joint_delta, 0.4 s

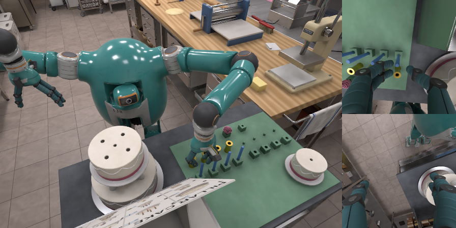R joints 108 96 -56 127 131 -107 -26, 261 -278 297, 0 0 -100, 0 100 0, 126, tips 0 -75 146, 12 74 147, -12 74 147. L joints 99 75 -82 99 -76 89 -26, 465 292 148, 0 4 -100, 34 -94 -3, 26, tips 0 24 145, 12 -19 147, -12 -20 147. Torso joints 486. Base. Camera 854 168 786, -71 4 -71, 8 100 -2

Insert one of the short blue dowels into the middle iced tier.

L465492491507479466509501t500499500i500499500m500499500
